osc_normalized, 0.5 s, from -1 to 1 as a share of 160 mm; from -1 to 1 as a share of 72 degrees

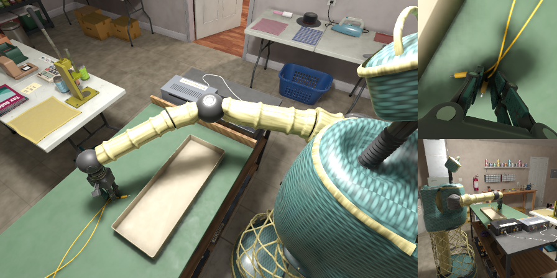R 782 395 29, -3 6 -100, 90 43 0, 26. Base. Camera 192 474 919, 37 -51 -78, -80 -59 0

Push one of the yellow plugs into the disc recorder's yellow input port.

[-0.011, 0.009, -0.050, -0.001, -0.007, 0.000, 0.99, 0.000, 0.000, 0.000]
